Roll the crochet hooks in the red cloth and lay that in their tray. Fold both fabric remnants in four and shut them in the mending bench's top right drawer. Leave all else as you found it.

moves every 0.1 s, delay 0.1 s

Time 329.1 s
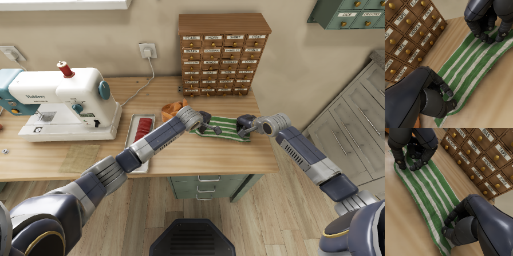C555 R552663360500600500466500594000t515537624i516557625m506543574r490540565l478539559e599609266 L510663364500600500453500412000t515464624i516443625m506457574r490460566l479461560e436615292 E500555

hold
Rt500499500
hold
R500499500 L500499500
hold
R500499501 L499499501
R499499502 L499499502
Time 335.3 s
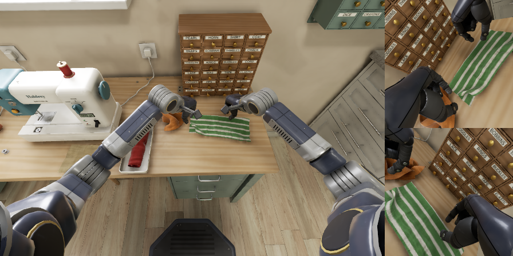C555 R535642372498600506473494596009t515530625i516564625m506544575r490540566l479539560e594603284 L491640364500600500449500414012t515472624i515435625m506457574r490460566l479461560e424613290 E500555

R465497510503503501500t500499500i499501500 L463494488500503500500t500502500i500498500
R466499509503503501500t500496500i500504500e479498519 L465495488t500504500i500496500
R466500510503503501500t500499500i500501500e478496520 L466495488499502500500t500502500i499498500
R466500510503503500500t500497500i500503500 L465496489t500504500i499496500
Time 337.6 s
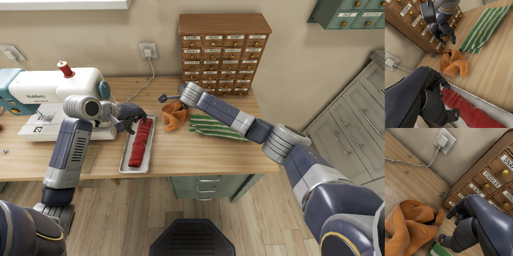C555 R489642388498599517486483598022t515521624i515572626m506544575r490540566l479539560e560598308 L444635349501600500443500418028t515483624i515423625m506457574r490460566l479461560e409619263 E500555

R513496495499500504500t500498500i500501500e515502495 L505502503500497500500t500499500i500501500
R521494492499500506500e524505491 L509502504500494501500
R527492488498500508500t500497500i500503500 L511503505500492501500
R533491485497500510500 L513505507501490500500t500495500i500505500m500500499r500500499l500500499
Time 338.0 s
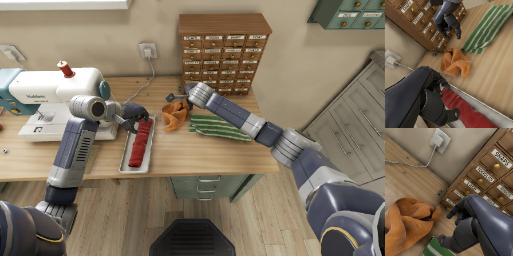C555 R495640385491598516488483598024t515520624i515573626m506544575r490540566l479539560e566599305 L447636351500600500448500414027t515482624i515424625m506457574r490460566l479461560e410620264 E500555

R535490484497500512500t500498500i499503500 L514506509501489500500t501500500i500501500m499500500r499500500
R534490482497500512500t500498500 L515507509500488500500t501495499i501505499m500500499r500500499
R533489480497500512500t500497500i500503500e529511470 L515507510500488500500t500501500i500499500m500500501r500500501l501500500
R532489480497501513500e526509469 L515507511500488501500
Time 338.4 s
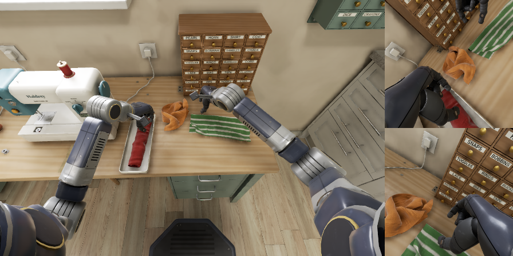C555 R509635378474596512491485598028t515517624i515576626m506544575r490540566l479539560e579606294 L453639355500600500463500407022t516479624i516428625m506457574r490460566l478461559e414621267 E500555

R532490479496501514500t500497500i500503500 L515507511501489501500t499502501i499498501
R532489478495501514500 L516507512501489500500
R531489477495501515500t500497500i500503500 L517508512500488500500
R529489476494501515500t500497500 L517508512500488500500
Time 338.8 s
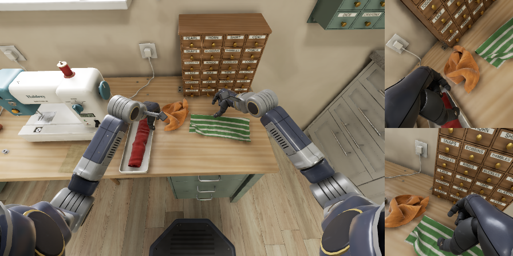C555 R522631369455589507495489599032t514514624i515580626m506544575r490540566l479539560e589611279 L459643361500600500480500402025t515481625i515425626m506457575r490460566l479461559e417621271 E500555

R528490474494502514500t500497500i500503500 L516509512501488500500t500499500i500501500
R525490473495502514500t500497500i500503500e503509467 L513511511501489500500
R521491473495501514500t501497500 L511513508500489500500
R515493475496500513500 L507516505500491500500
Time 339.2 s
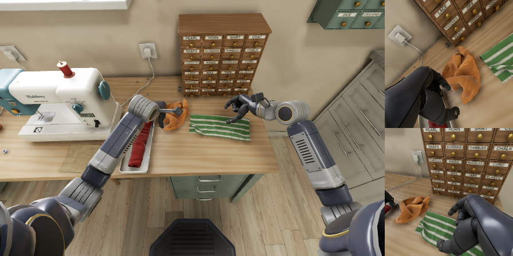C555 R533626358436577503500496600038t514511624i515583626m506544575r490540566l479539560e592616263 L466648366499600500497500400024t515480625i515426626m506457575r490460566l479461559e421620278 E500555

R510494477497500512500 L504518503500495500500
R506496482498500509500 L502518502500498500500
R503497487500500506500 L501515501
R501499493 L500508499
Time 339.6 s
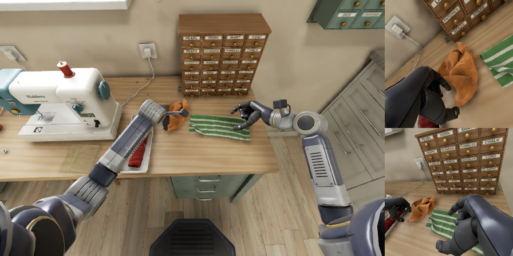C555 R537623349425566501501500600040t515509624i515584626m506544575r490540566l479539560e587621252 L468655368499600499505499400024t515480625i515426626m506457575r490460566l479461559e424620279 E500555

hold
hold
R499499499 L500500499
hold
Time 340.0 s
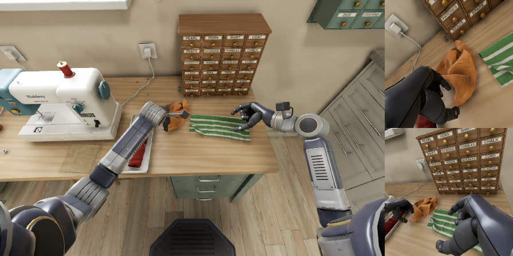C555 R537623348424565501500499600040t515509624i515584626m506544575r490540566l479539560e586622250 L468657368499600499505499400024t515480625i515426626m506457575r490460566l479461559e425621278 E500555

hold
R500500499
L499499499
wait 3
L499500500
L499502500e497499501
L500504500e497499500
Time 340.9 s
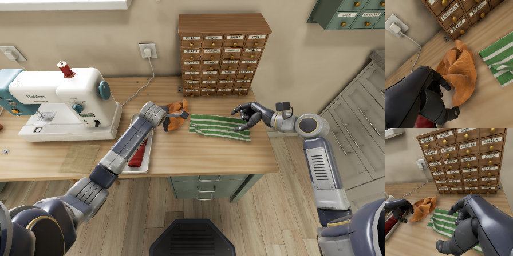C555 R537623348424565501500499600040t515509624i515584626m506544575r490540566l479539560e586622250 L468657368499600499504499400024t515480625i515426626m506457575r490460566l479461559e425621278 E500555

L499505500501499499500e499500499
L499506499
L499508499
L500507500
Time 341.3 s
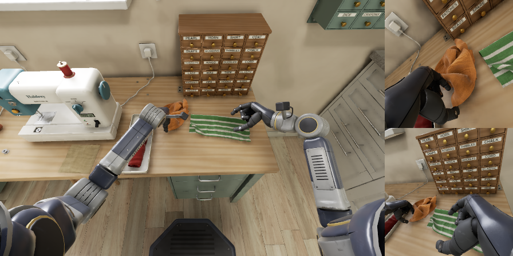C555 R537623348424565501500499600040t515509624i515584626m506544575r490540566l479539560e586622250 L467659368500600500505500400024t515480625i515426626m506457575r490460566l479461559e424621277 E500555

L500506500
L499504500
L499503499
hold
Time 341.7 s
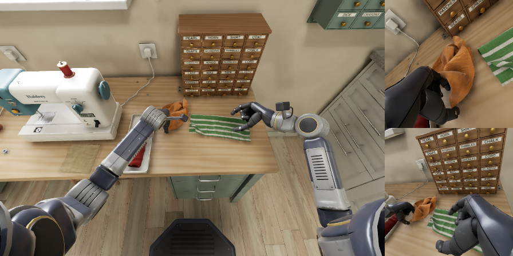C555 R537623348424565501500500600040t515509624i515584626m506544575r490540566l479539560e586622250 L467662368500600500505500400024t515480625i515426626m506457575r490460566l479461559e425621277 E500555

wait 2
L500500499
L500501499
L500502499
L500503499
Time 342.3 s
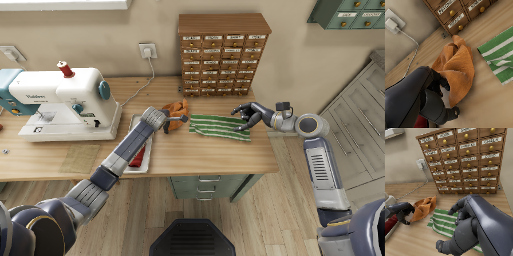C555 R537623348424565501500500600040t515509624i515584626m506544575r490540566l479539560e586622250 L467663368500600500505500400024t515480625i515426626m506457575r490460566l479461559e425621277 E500555

hold
L499502499
hold
hold
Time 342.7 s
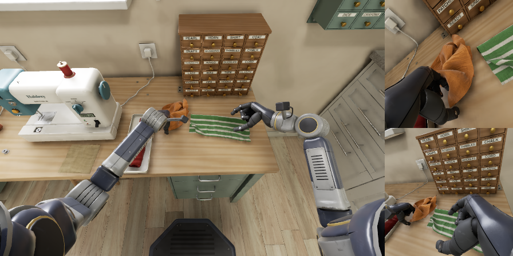C555 R537623348424565501500499600040t515509624i515584626m506544575r490540566l479539560e586622250 L467664369500600500505500400024t515480625i515426626m506457575r490460566l479461559e425622276 E500555

Li500501499
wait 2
Lt500500499
hold
Lt500497499i500501500m500500499r500500499
Lt501490499i501507499m500500498r500500498l500500499
L500500499t501484498i501513498m500500497r500500497l500500497
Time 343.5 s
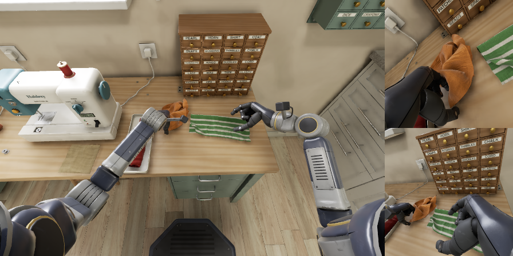C555 R537623348424565501500499600040t515509624i515584626m506544575r490540566l479539560e586622250 L467664369500600500505500400023t515480624i515427625m506457575r490460566l479461559e425622277 E500555

L500501499t501484497i502515497m500500497r500500497
Lt501487497i502512497m500500497r500500497l501500497
Lt500495499i500505499m500500497r500500497
Lt499501501i499499501m500500497r500500497l501499498
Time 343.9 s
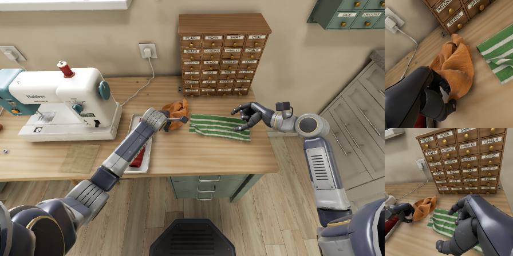C555 R537623348424565501500500600040t515509624i515584626m506544575r490540566l479539560e586621250 L467664368500600500505500400000t516462621i517442622m506457571r490460563l479461556e425622276 E500555

Lt499504502i499496502m500500497r500500497l500500498
L499501499m500500497l500500498
Lt499504502i499497502m500499498r500499499l500499499
Li499497501m500499500r500498500l500499500
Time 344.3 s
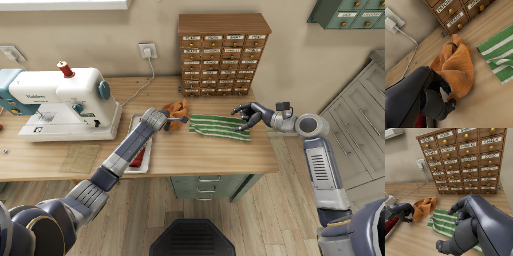C555 R537623348424565501500499600040t515509624i515584626m506544575r490540566l479539560e586622250 L467664369500600500505500400000t516463622i516441623m506457567r490460559l479461554e425622276 E500555

L500501499i499497501m500500502r500499501l500500502
Lt500504501i499497501m500500502
L499501499t500506501i499496501m500500502r500500502l500501503
Lt500508501i499494501m500500502r500502503l500501504
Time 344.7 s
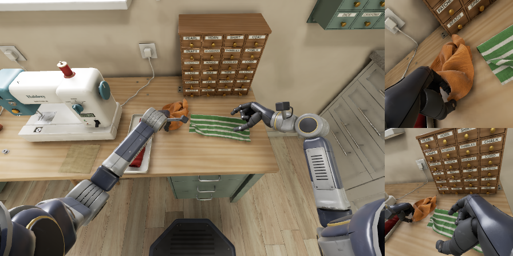C555 R537623348424565501500499600040t515509624i515584626m506544575r490540566l479539560e586622250 L467664369500600500505500400003t515465623i516439624m506456568r490459560l479460555e425622277 E500555

Lt500508501m500500502r500502504l500501504
L499500499t500507501i500495501m500500502l500500502
Lt500506501i500495501m500500502r500500502l501500501
L500501499t500497500i500501500m500500504r500499502
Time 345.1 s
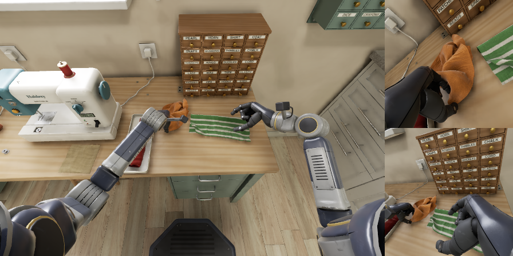C555 R537623348424565501500499600040t515509624i515584626m506544575r490540566l479539560e586622250 L467664369500600500505500400012t515472624i515434625m507456570r491461564l478461559e425622277 E500555

Lt500490498i500507498m500500502r500499500l500500499
Lt501483496i502514496m500500498r500499498l500500497
L499500499t501483495i502514496r500500497l501500497
Lm500500497r500500497l501499497
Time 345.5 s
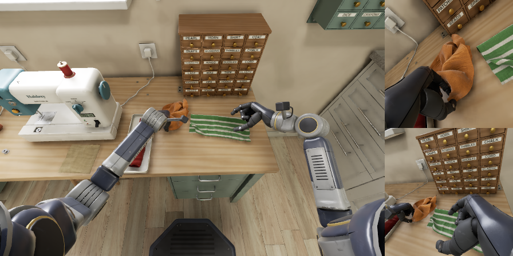C555 R537623348424565501500499600040t515509624i515584626m506544575r490540566l479539560e586622250 L467664369500600500505500400000t516461622i517443623m507456571r491460564l479461557e425622277 E500555

L500500499t501492498i501507498m500500497r500500497
Lm500500497r499500497l500500498
Lt501493498i501506498m500500497r499500497l500500498
L499501499t500496499i500504499m500500497l500500498
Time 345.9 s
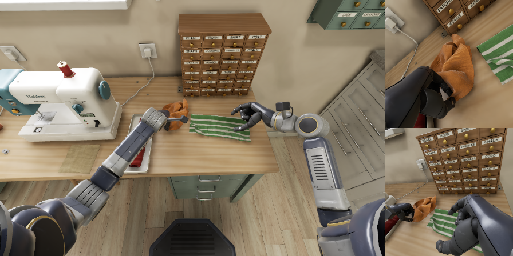C555 R537623348424565501500499600040t515509624i515584626m506544575r490540566l479539560e586622250 L467664369500600500505500400000t516459622i517444623m507456567r490460560l479460554e425622276 E500555

Lt500499500i500502500m500500497r500499497l500499498
Lt500501501i500500501m500499498r500499498
Lt500502501i500499501m500499500r500498500l500499500
Lt500502501m500500501r500499501
Lt500504501i499497501m500500502r500500503l500500503
Lt500506501i499496501m499501507r500501503l500501503
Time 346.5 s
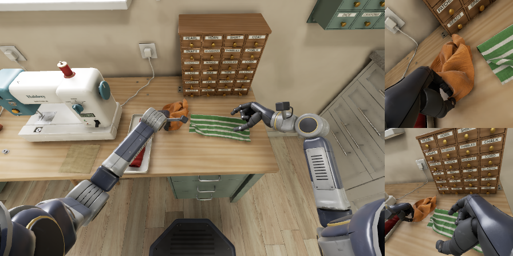C555 R537623348424565501500499600040t515509624i515584626m506544575r490540566l479539560e586622250 L467664369500600500505500400000t515461623i516444624m507455565r490459558l478459553e425622277 E500555

Lt500507501i499495501m499501505r500501507l501503504
Lt500507501i499495501l501502503
Lt500506502i499495502m500500502l501501503
Lt500505502i499495502m500500502
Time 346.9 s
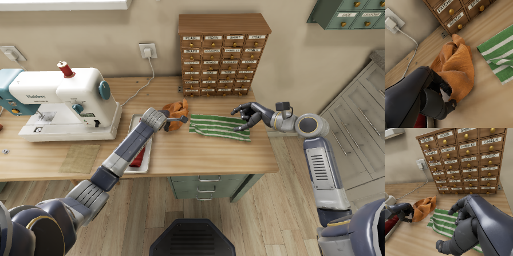C555 R537623348424565501500499600040t515509624i515584626m506544575r490540566l479539560e586622250 L467664369500600500505500400001t515465623i516442624m506457570r490460565l479462557e425622277 E500555

Lt500505501i499495501m500500502
Lt499502501i499497501m500500503l500499501
Lt500496499i500503499m500500502
L500501499t501489497i502511497m500500499r500500498l500499499
Lt502483494i503517494m500500497r500500497l501500497
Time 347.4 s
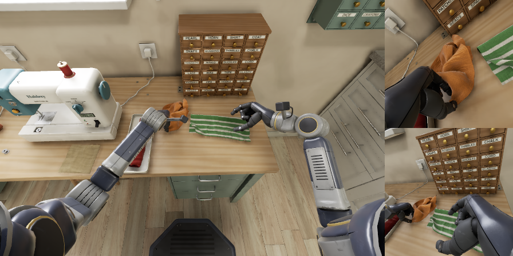C555 R537623348424565501500499600040t515509624i515584626m506544575r490540566l479539560e586622250 L467664369500600500505500400003t515466624i516441625m506457574r490460566l479461559e425622277 E500555

Lt501485495m500500497l501500497
Lm500500497r500500497
Lm500500497r500500497l500500498
Li502511495m500500497l500500498
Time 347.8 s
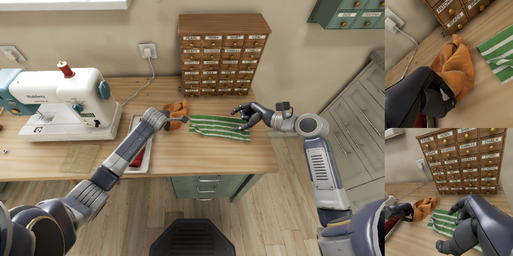C555 R537623348424565501500499600040t515509624i515584626m506544575r490540566l479539560e586621250 L467664369500600500505500400000t516461623i517446624m506457570r490460562l479461556e425622277 E500555

L499501499t500487495i502512495m500500497r500500497l500499498
Lm500500497l500499498
Lm500500497r500499497l500499498
Lm500500497l500499498
hold
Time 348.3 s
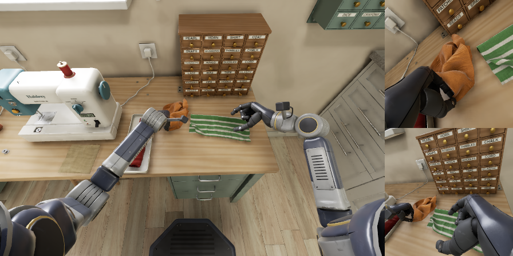C555 R537623348424565501500499600040t515509624i515584626m506544575r490540566l479539560e586622250 L467664369500600500505500400000t516461623i517446624m506456566r490460559l479460553e425622277 E500555

Lm500499498r500499499l500499499
Ll500499499
Lr499499499
Lr499499499
hold
Lr500499499
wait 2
L500500500
L500498500
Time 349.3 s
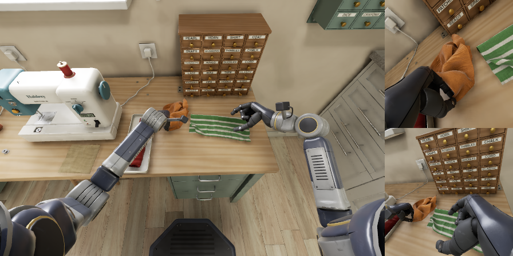C555 R537623348424565501500499600040t515509624i515584626m506544575r490540566l479539560e586622250 L467664369500600500505500400000t516461623i517446624m506455563r490457556l478458551e425622277 E500555

L500494500
L500490501
L501487501
L501484500
